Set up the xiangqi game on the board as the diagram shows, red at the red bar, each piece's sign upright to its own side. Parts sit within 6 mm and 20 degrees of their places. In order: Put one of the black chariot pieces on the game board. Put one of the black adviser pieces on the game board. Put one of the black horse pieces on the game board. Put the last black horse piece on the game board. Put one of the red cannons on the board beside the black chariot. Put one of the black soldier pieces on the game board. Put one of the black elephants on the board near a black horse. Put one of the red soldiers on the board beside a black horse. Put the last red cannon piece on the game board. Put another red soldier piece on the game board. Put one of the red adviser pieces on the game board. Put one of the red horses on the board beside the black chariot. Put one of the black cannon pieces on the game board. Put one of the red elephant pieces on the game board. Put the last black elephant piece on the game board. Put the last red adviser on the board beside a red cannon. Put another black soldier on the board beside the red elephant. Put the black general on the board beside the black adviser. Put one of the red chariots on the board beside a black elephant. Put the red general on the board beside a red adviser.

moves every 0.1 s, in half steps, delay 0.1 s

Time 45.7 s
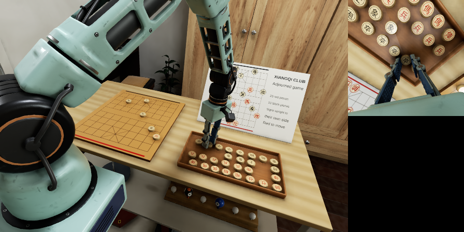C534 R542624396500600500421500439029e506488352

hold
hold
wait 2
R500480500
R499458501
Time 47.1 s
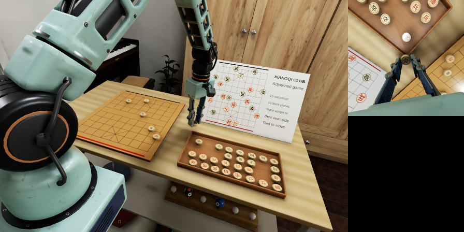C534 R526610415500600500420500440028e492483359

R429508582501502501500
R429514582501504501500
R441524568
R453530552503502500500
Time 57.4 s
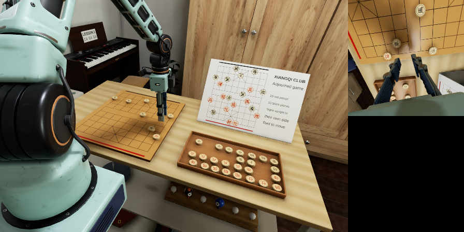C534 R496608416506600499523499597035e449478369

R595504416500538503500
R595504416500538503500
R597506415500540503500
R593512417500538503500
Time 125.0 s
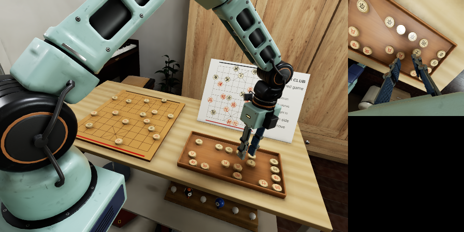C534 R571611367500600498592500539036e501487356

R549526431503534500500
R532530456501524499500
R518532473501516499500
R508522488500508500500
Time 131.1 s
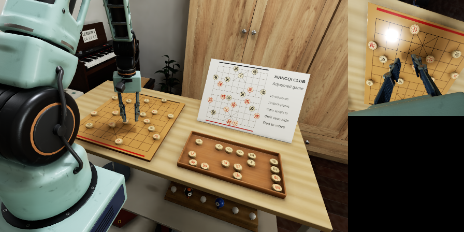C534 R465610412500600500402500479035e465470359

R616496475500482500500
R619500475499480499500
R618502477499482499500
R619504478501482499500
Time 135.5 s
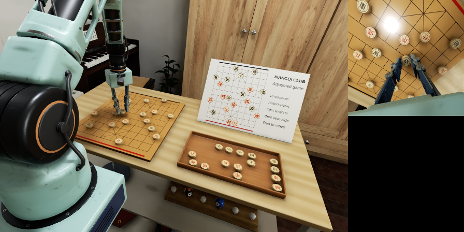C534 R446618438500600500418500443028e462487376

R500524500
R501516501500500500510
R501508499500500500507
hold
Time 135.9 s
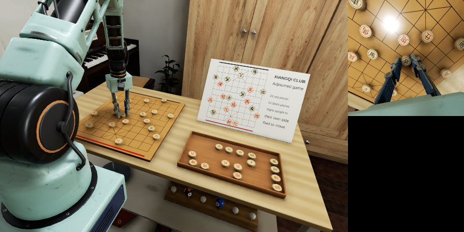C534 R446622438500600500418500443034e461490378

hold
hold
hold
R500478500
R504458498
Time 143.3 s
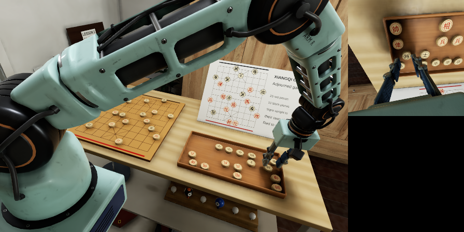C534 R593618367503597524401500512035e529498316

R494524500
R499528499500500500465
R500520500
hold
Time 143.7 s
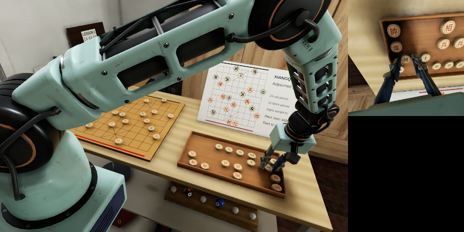C534 R592622367503597524401500512035e531500317

hold
hold
hold
R500480500
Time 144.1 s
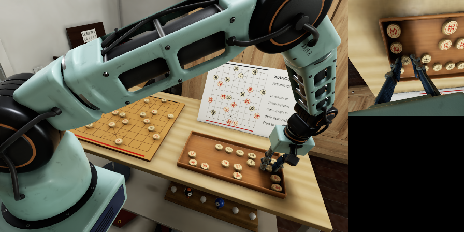C534 R592623367503597524401500512029e531501317

R497458503
R481452518
R460460539
R438470560
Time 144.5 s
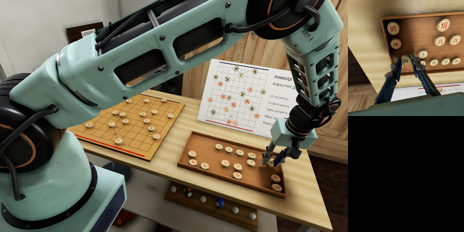C534 R591616369503597524401500512029e528496317

R419478575500498500500
R408486584
R406490590
R407494589500498503500
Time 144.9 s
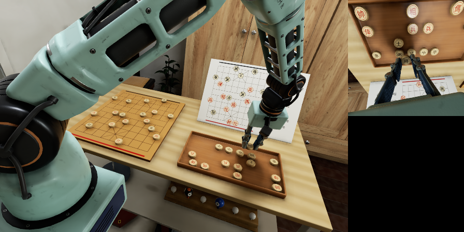C534 R574611384504597524401501512029e520486325

R406496590
R406496590
R408496587500498500500
R406498587
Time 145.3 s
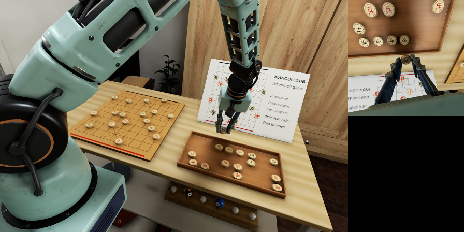C534 R553610404502597524401500511029e511482338

R406498587
R406500587500498500500
R406500590
R406502590
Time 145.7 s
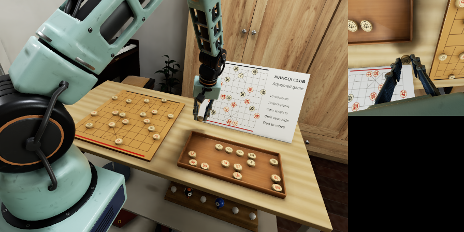C534 R532610423502597524400500510029e499481351

R406500590
R406500590501498499500
R408502587
R407504589
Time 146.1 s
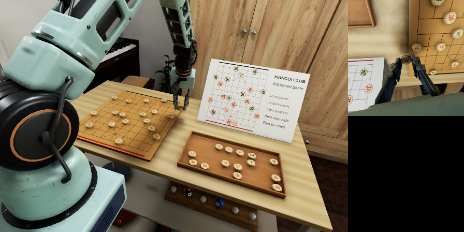C534 R511610443502597524400500509029e487484364

R406504587501498501500
R407506586
R406508590
R407512589501498499500
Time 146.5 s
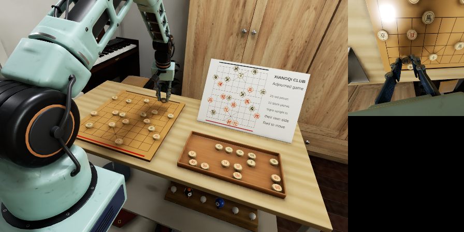C534 R490611462502597524400500508029e474492376

R408514587
R421518577
R435522560
R454530542
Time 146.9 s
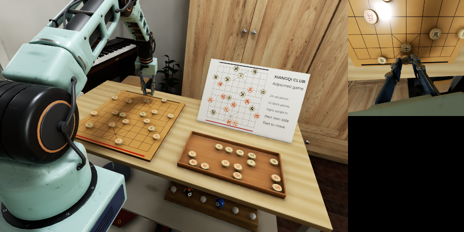C534 R470614480502597523400501507029e462506386

R474532525
R488530513501498501500
R497522503501498501510
R501512499500500500507
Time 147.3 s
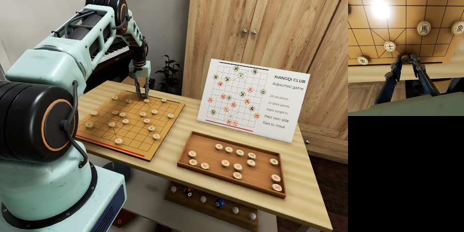C534 R463620487502597524400500507029e458517390

hold
R500500500
hold
hold
R500478500
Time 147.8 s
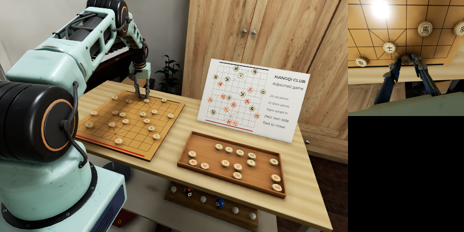C534 R463622487502597524400500506036e458518391

R503458497500502500500
R512450478499516501500
R523456453497532500500
R536466427496550502500
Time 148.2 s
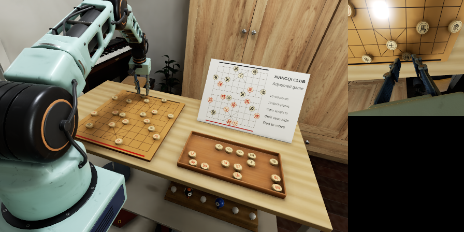C534 R464615485503597524401500512036e458511389

R546478407495564503500
R554488395493574502500
R558492391492580503500e487444467
R558494388493582505500
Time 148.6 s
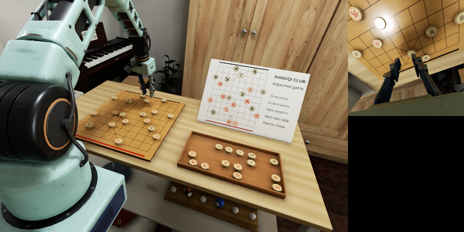C534 R474609466511598518416499555036e454494381

R562496386493584505500
R559496389495582506500
R559498389496582507500
R563500385496582507500
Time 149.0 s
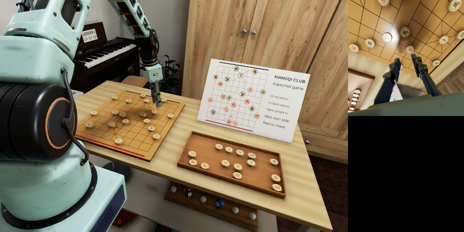C534 R487608441514599506464499593036e453484374

R560500388497580506500
R562502386499584507500
R560504388499582507500
R560506388500580506500
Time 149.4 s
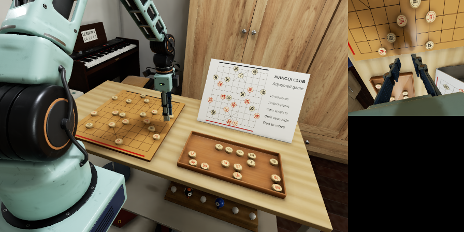C534 R501608416509600498528499596036e457477368

R562506383503582505500
R560508388504580504500
R556514389503578505500
R550520402503570503500
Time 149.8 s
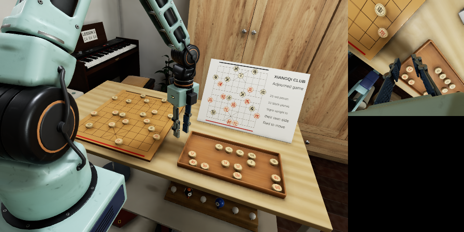C534 R514610391503600497579499562036e466473362

R541526421503558500500
R527532446501544501500
R515534471501528501500
R506522487500514500500
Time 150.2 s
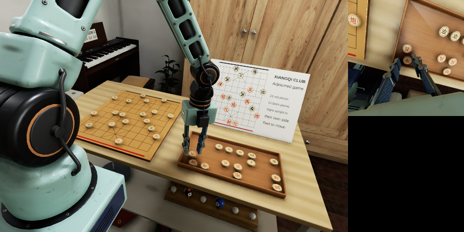C534 R524616374500600500598500520036e476474360

hold
hold
hold
hold
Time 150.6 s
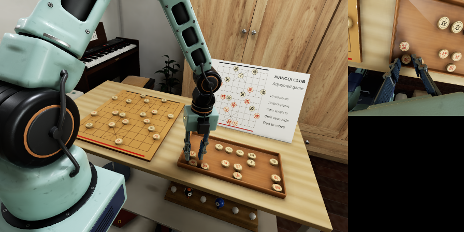C534 R524618372499600500599501514036e478476360

hold
R499508501
R497516503
R499524501
R499528501500500500465
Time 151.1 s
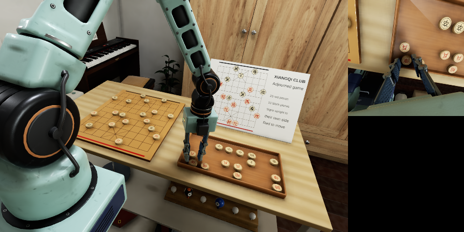C534 R524620372500600500599500514036e478477361

R500520500
R500508500
hold
hold
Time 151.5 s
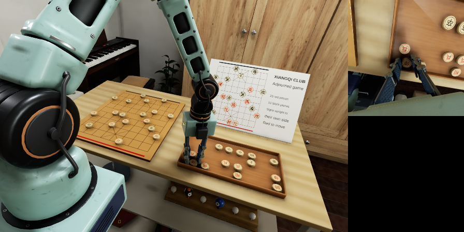C534 R524624373500600500599500514030e481479363

hold
hold
R500480500
R497460503500496500500
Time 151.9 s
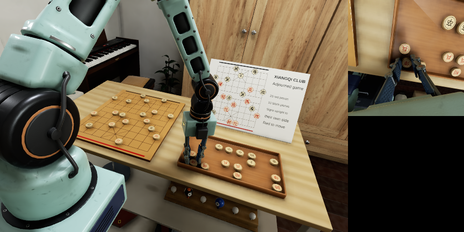C534 R524624373500600500599500514029e481479363

R484452515500484500500
R469458531500468500500
R449468554500450500500
R433480569500438500500
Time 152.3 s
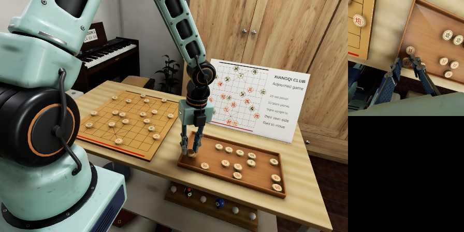C534 R519614377500600500595500531029e474473359

R424488579500426500500
R422492581500422500500
R422494581499420501500
R420496584499418501500
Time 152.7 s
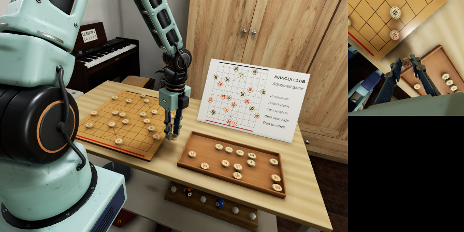C534 R502611394500600500563500578029e464471360

R419498581501420501500
R421498579501422501500
R419498581501420501500
R421500582501420501500
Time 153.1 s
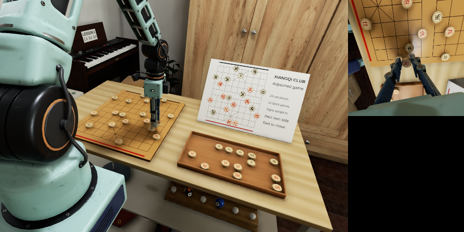C534 R485611412501600499506501600029e458473363

R421502582501420501500
R421502579501420501500
R421502579501420501500
R422504581500422500500
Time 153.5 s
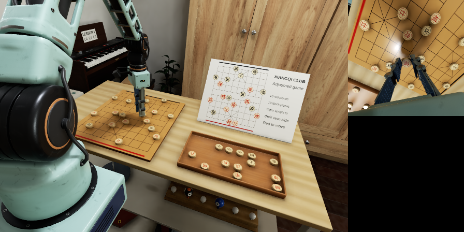C534 R469611428500600500453500588029e454478369

R421506582500420500500
R419508581501420501500
R422510578501420501500
R424514579501422501500
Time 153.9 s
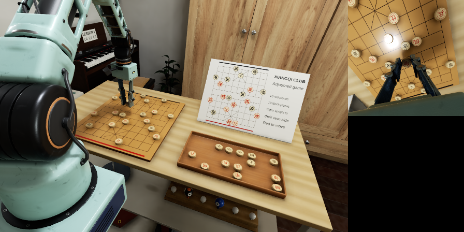C534 R449612447501600499407501538029e450488377

R432520570501430501500
R445524555501442501500
R462528536501456501500
R478532521501472501500
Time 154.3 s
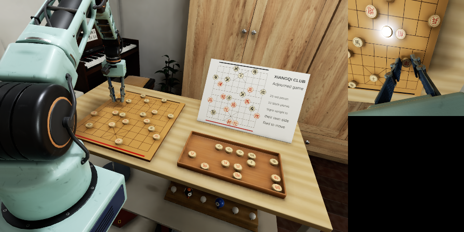C534 R435616461500600499401500488029e447503386

R492530509503486500500
R500522503503496500510
R501514499501500501506
hold
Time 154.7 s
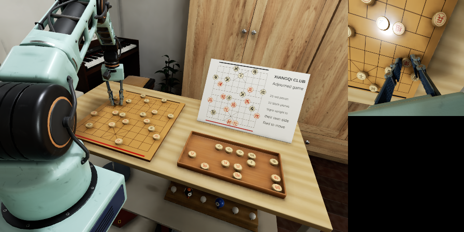C534 R434622463500600500402500479032e446509388

hold
hold
hold
R500478500
R504458498
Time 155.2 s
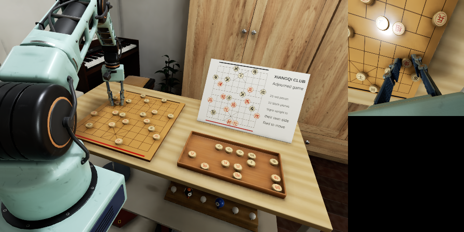C534 R434622463500600500402500479036e447509388

R520452486500504500500
R542462468500508500500
R567470450500514500500
R583480437497518500500
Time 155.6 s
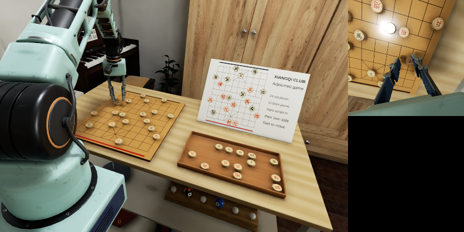C534 R438614460500600501402500482036e449500384

R595486430497518500500
R597490428500520500500
R599492425500522500500
R598494427497520500500
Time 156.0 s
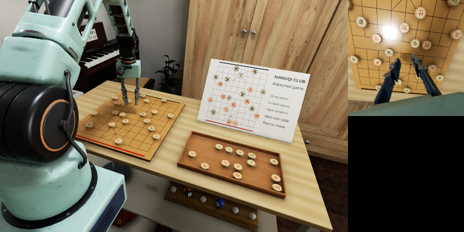C534 R458610445500600501400500496036e459486375

R601496426497520500500
R599496425499522499500
R599496425499522499500
R598498427497520500500
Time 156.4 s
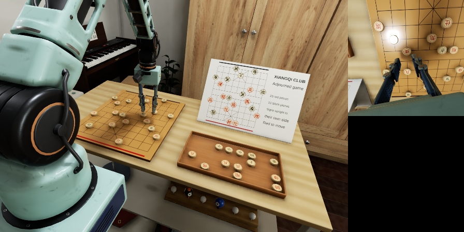C534 R480609429500600501401500512036e469478367

R598500427499520501500
R598500427500520500500
R599500425499522499500
R597498428499522499500
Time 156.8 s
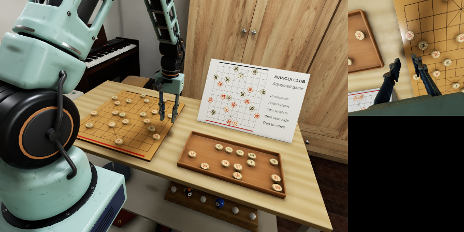C534 R503609412500600501404499528036e479474358

R599500425499520499500
R601500424500520500500
R598502427500520500500
R599502425499522499500
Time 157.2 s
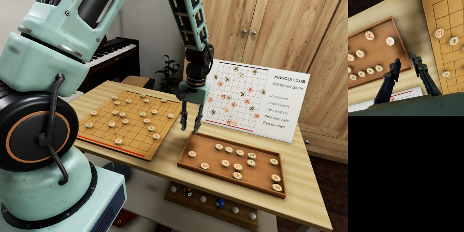C534 R524609397500600501410500543036e488473351

R597502428499522499500
R597504428500520500500
R602504425500520500500
R599506425499520499500
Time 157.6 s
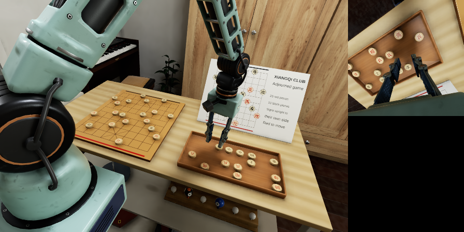C534 R544609383500600500417500556036e499476344

R597506428499522499500
R596508425500522500500
R601512424501520499500
R597514428500520497500
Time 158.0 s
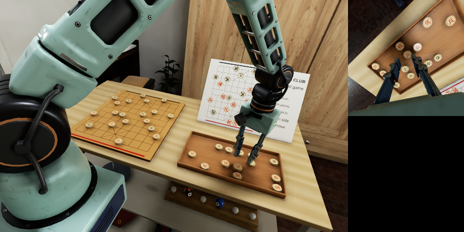C534 R568611364499600500428499570036e510482337

R582518439499518499500
R569522449499516499500
R548530465500512497500
R526530480500506497500
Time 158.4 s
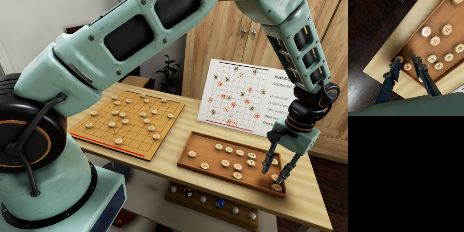C534 R587615350499600500439500579036e521491332

R512518492
R504506498501502499500
hold
R499500501500500500500
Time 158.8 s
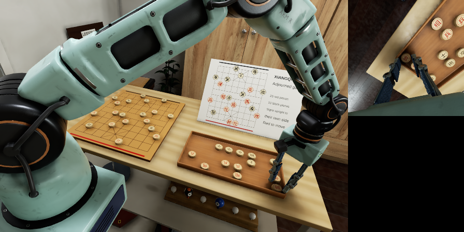C534 R591619348500600500441500581036e524495331

hold
R500502500500500500478
R499504499
R499506499
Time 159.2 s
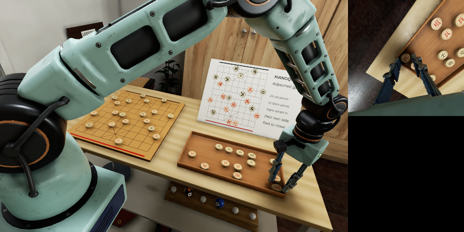C534 R591619348500600500441500581035e524495331

hold
hold
R500500500500500500487
hold
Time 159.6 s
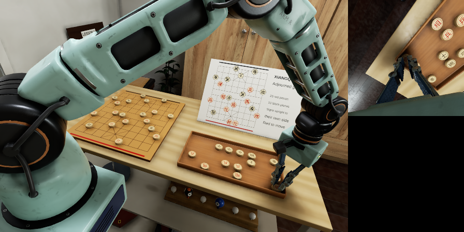C534 R591620348500600500441500581014e524496331

hold
hold
R500502500
R500514500
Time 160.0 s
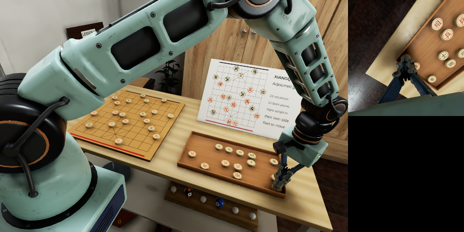C534 R591620348500600500441500581000e524496331

R500522500
R497518503
R495506506
R493504507
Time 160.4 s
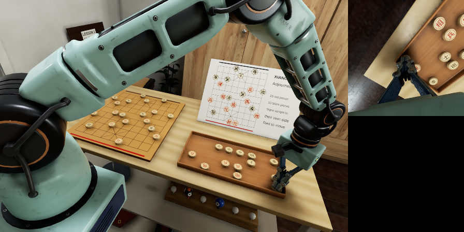C534 R591623348500600500441500581000e525497331

R491506508
R489506509
R489506509
R492506509
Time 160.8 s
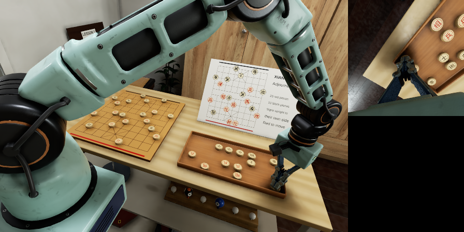C534 R589622349500600500441500581000e524497332

R491506508
R489506509
R489506509
R489506509
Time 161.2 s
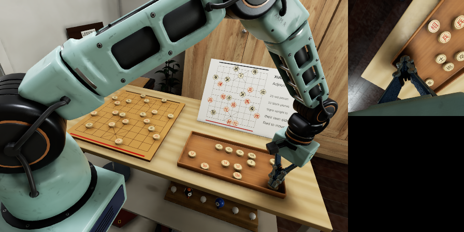C534 R588623350500600500441500581000e524496333

R491506508
R491506508
R491506508
R491506508
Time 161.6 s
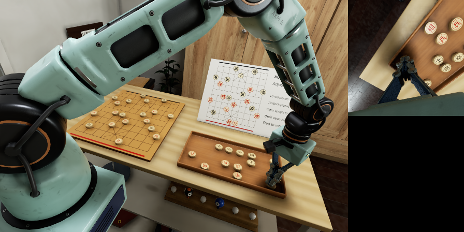C534 R587622351500600500441500581000e523495334

R491502508
R493490505
R499476501500500500535
R513476498
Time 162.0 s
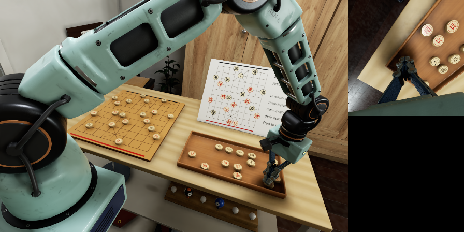C534 R585622353500600500441500581000e522494334

R518488498
R514498496
hold
hold
